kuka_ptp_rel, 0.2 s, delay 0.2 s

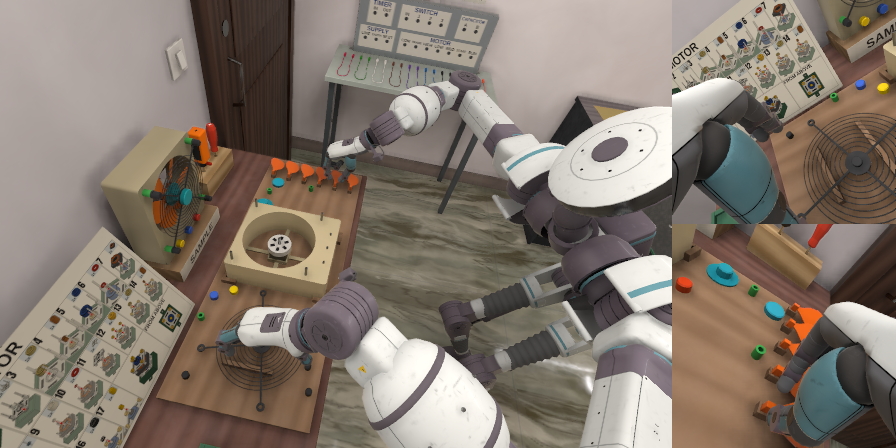R joints 112 92 -73 132 55 -75 68, 608 -468 885, 5 -3 -100, 91 -40 6, 7, tips 22 39 153, 24 77 155, 8 54 93. L joints 133 45 -80 94 77 -72 30, 863 164 1017, 0 0 -100, -94 34 0, 119, tips 22 14 152, 30 -130 154, 6 -130 154. Torso joints 272. Base. Camera 860 443 1697, -20 -64 -74, -98 17 11

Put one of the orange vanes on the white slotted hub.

R: PTP_REL {A1 -0.69, A2 0.00, A3 -0.40, A4 0.43, A5 -1.19, A6 -0.17, A7 1.70}
R: GRIP(7.3)
